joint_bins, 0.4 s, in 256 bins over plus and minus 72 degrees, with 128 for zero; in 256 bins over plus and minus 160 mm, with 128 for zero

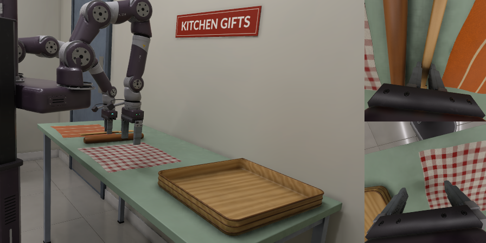R joints 30 23 40 124 -1 -7 -3, 252 -298 131, 0 0 -100, 43 90 0, 94. L joints -11 79 5 56 0 39 -16, 574 92 41, 1 0 -100, 45 89 0, 21. Torso joints 837. Base. Camera -737 -1017 444, 88 44 -18, 46 -89 8

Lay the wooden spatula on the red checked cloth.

128 128 128 128 128 128 128 255 115 110 135 147 128 120 141 0 128 128 128 128
